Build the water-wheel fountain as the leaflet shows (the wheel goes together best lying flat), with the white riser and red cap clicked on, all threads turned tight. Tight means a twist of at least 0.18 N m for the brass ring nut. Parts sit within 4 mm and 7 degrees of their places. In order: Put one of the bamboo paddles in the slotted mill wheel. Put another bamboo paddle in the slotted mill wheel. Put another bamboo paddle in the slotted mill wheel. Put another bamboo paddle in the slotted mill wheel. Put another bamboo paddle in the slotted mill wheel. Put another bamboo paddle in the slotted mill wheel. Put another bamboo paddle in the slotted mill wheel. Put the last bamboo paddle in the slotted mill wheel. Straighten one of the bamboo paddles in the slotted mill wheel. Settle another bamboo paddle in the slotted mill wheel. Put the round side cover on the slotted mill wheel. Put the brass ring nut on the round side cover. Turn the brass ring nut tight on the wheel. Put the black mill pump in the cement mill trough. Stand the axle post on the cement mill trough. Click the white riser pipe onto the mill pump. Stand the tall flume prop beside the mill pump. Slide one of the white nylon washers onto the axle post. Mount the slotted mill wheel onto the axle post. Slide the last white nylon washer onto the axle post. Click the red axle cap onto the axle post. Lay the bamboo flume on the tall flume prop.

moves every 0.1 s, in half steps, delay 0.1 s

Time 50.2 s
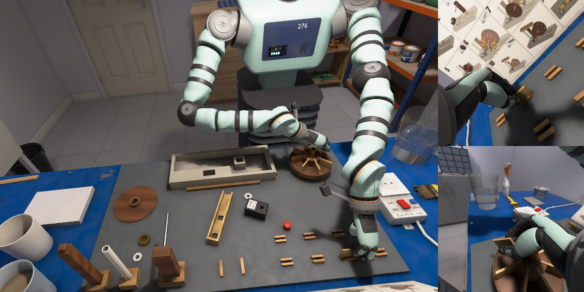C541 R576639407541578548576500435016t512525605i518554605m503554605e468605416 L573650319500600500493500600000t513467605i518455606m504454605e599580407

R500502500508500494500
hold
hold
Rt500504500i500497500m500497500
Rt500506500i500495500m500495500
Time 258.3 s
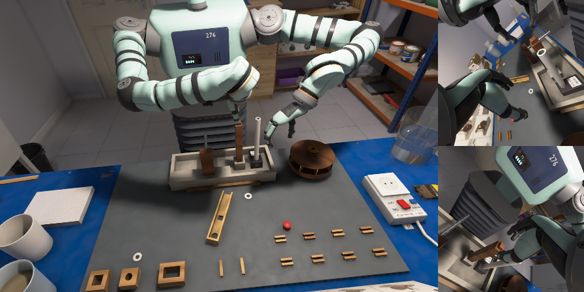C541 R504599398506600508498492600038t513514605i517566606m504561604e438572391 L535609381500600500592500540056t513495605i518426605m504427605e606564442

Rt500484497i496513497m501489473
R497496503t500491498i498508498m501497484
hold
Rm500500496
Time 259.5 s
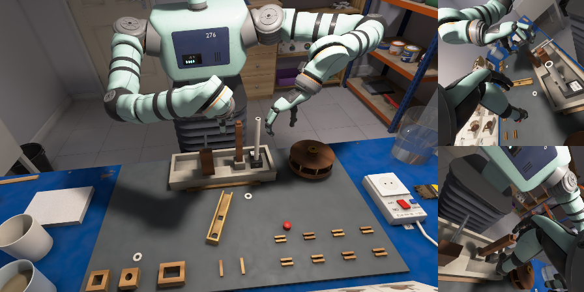C541 R497604390508599512537486592031t513509593i513569593m505537562e426579391 L535597381500600500592500540056t513495605i518426605m504427605e606559441

R436540439514588501500t500502499i500497499m500500499e407566535 L499480502
R439540439513590503500t500501499i500497499m500500501 L497492503
R442538442513590503500t500500499m500500501
R444536446514588501500t500503499i500496499m500500499 L500498503500502500500
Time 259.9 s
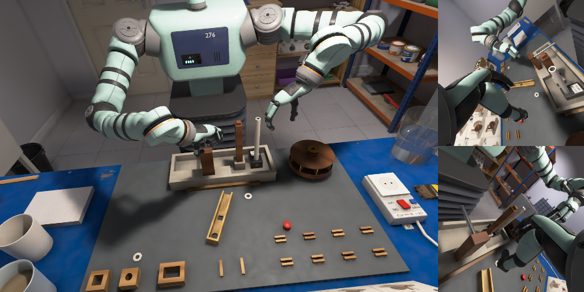C541 R484613376515598515586479546024t513514590i513564591m505536562e405593398 L534594381500600500592500540056t513495605i518426605m504427605e606556441

R445534450514588501500t500503500i500498500m500500499
R449532452513590503500t500501500i500498500e445534551
R452530455513590503500m500500501e455530548
R453530456513588503500i500499500e463524542
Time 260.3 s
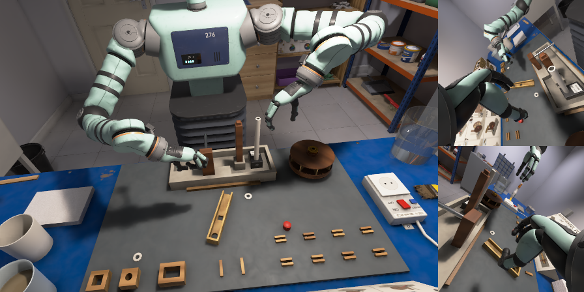C541 R472621364523596513596480478020t513516590i514562591m505536562e390601409 L535594381500600500592500539056t513495605i518426605m504427605e606556441

R454530455513588503500t501502500i501496499m500500499e474522535
R454530455513590503500t501501500i500501500m500501500e487524531 L499496502500498500500
R453530453513590503500m500500501e502526525
R454530452513590503500m500500501e517528517 L499498502500502500500
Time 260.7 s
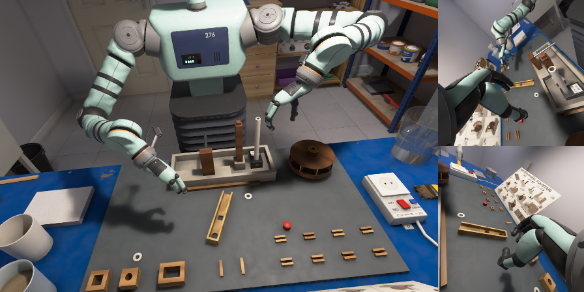C541 R463628355527596508567487427018t514517590i514559591m505537562e383606417 L534594381500600500592500540056t513495605i518426605m504427605e606556441

R451534449515590504500e532528508
R448536447515590504500 L500498503500498500500
R446538443513590506500
R445540441513592506500 L499496502498502499500
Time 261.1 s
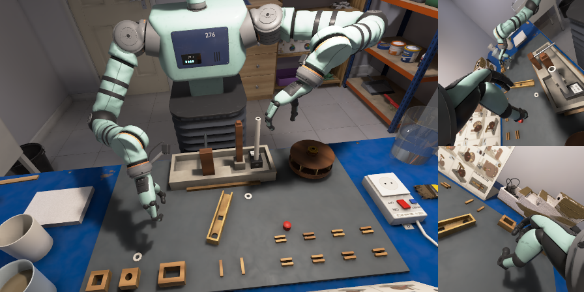C541 R450637341528596499497500400020t514517590i514562591m505537563e389612420 L535594381500600500592500540056t513495605i518426605m504427605e606556441

R443538440513592506500 L499496502498502499500
R444540439513590506500 L499498502500498500500
R451544444512580505500
R460544454511568506500 L499496502500502500500
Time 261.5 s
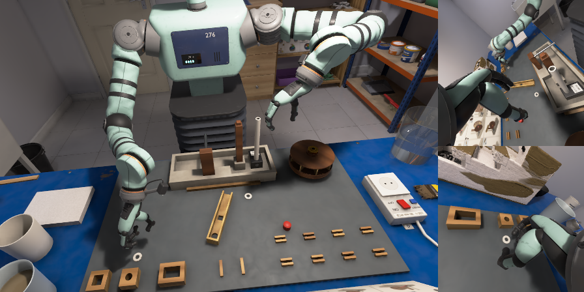C541 R437646327523597493435509425020t514517590i514562591m505537563e404613414 L534594381500600500592500540056t513495605i518426605m504427605e606556441

R478538477506540505500 L497496503500502500500
R494528495500514503500
R500514503
R502506504
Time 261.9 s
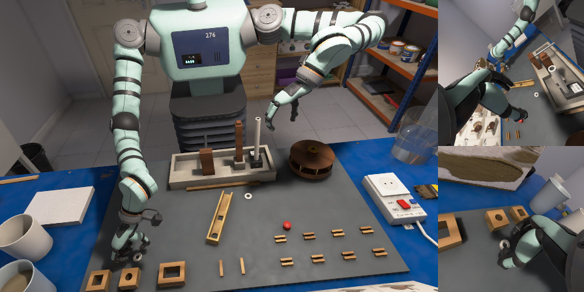C541 R432655322518598491418510444020t514517590i514562591m505537563e413609409 L534594381500600500592500539056t513495605i518426605m504427605e606556441

R502502501
R500500500 L500498500500498500500
hold
hold
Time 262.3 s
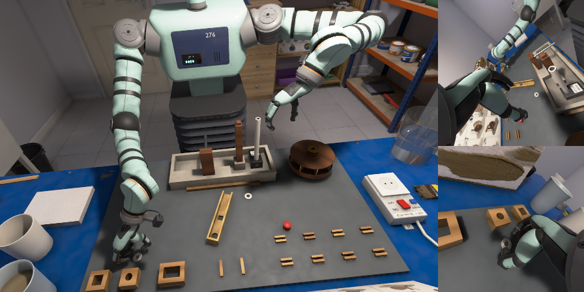C541 R433656322518598491418510444020t514517590i514562591m505537563e413609409 L535594381500600500592500540056t513495605i518426605m504427605e606556441

hold
hold
L497496503
hold
hold
R502496501
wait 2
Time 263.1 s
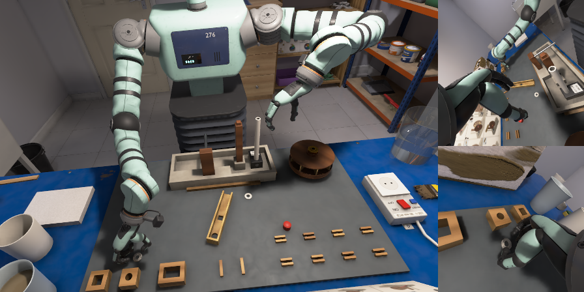C541 R433656322518598491418510444020t514517590i514562591m505537563e414609408 L535594381500600500592500540056t513495605i518426605m504427605e606556441

R497498503
R496502502
R496512502
R496516502
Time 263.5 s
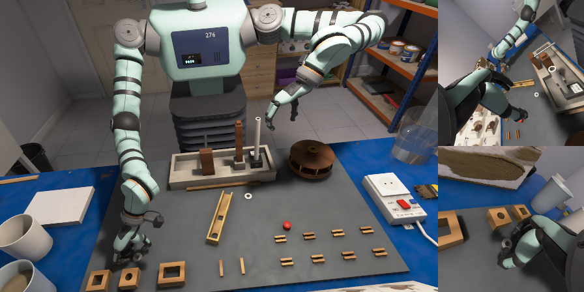C541 R433657322518598491418510444020t514517590i514562591m505537563e414609408 L535594381500600500592500540056t513495605i518426605m504427605e606556441

R496516502503500500500
R499510502
hold
R500502503i500500501
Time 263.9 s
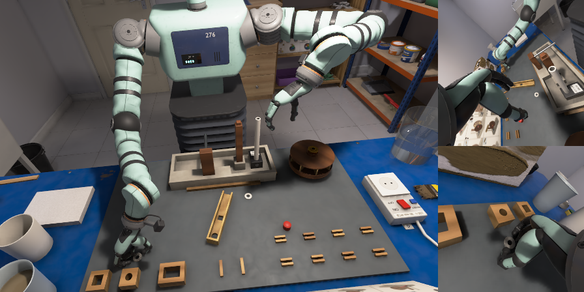C541 R432660322518598492418510444020t514517590i514562591m505537563e414608408 L535594381500600500592500540056t513495605i518426605m504427605e606556441

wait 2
R497498503t500505500i500496501
hold
Ri500495500
R499500504i500495500
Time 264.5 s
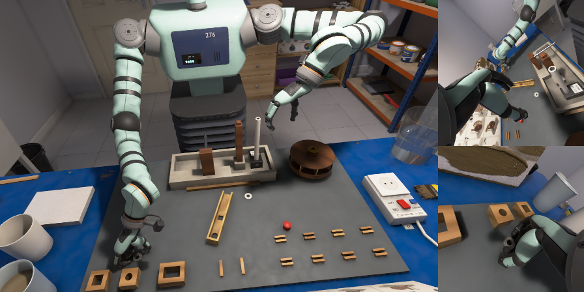C541 R432660322518598492418510444015t514520590i514560591m505537563e414608408 L534594381500600500592500540056t513495605i518426605m504427605e606556441

Rt500501500
R499500504498502499500t500502500i500496500
Rt500502500i500496500
R500500503500500500500t500503500i500496500
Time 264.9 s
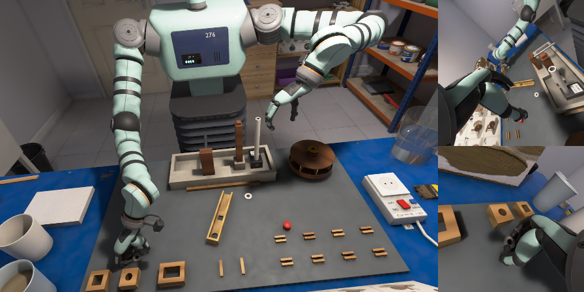C541 R432660322518598492418510444011t514523590i514556591m505537563e414609408 L535594381500600500592500540056t513495605i518426605m504427605e606556441

Rt500499500i500499500
R500500503501500498500t500501499i500498499m500500497
hold
R500498503t501503499m500500497
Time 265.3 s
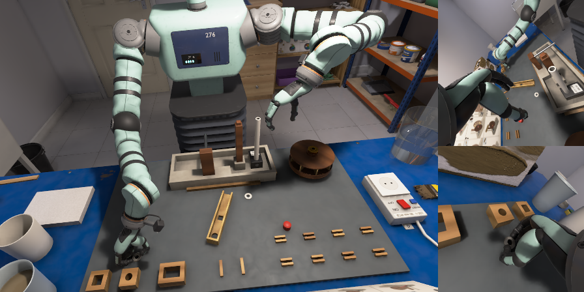C541 R432660322518598492418510444010t514523590i515555591m505537562e414609408 L534594381500600500592500540056t513495605i518426605m504427605e606556441

R500490503500498500500m500500497e493496496
R499482504i500497500e493496496
R497478503m500500497e497496497
R499480502
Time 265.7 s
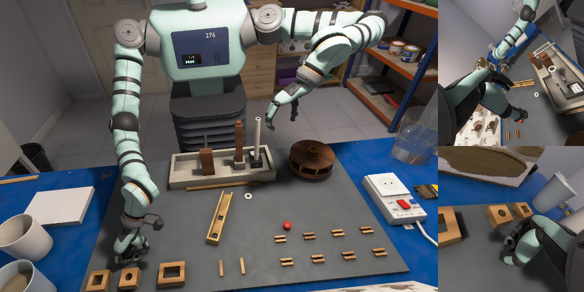C541 R432658322518598492418510444010t514523590i515555591m505537558e413609408 L535594381500600500592500540056t513495605i518426605m504427605e606556441

R499486502
hold
R499494502
Rm500500501
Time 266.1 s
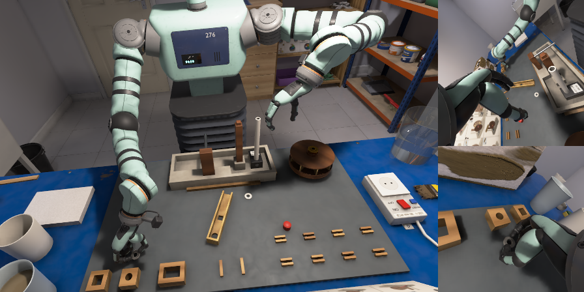C541 R432656322518598492418511444010t515523590i515554592m505537556e413608408 L535594381500600500592500540056t513495605i518426605m504427605e606556441

Rt500502499
hold
R499496504
R499486504
R499478502
